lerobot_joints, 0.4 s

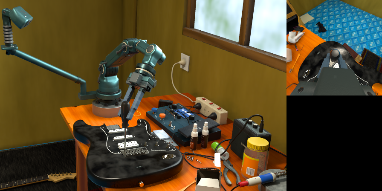R joints -10 49 49 -39 71 78, 459 -94 900, 32 -55 -77, -86 -51 0, 25. Camera 1474 -485 1359, -86 38 -34, 40 92 3
{"j1.pos": -9.5, "j2.pos": 48.5, "j3.pos": 49.3, "j4.pos": -38.9, "j5.pos": 70.5, "j6.pos": 78.4, "grip.pos": 31}

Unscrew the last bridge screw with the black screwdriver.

{"j1.pos": -9.8, "j2.pos": 48.2, "j3.pos": 52.1, "j4.pos": -40.1, "j5.pos": 69.1, "j6.pos": 80.6, "grip.pos": 0}
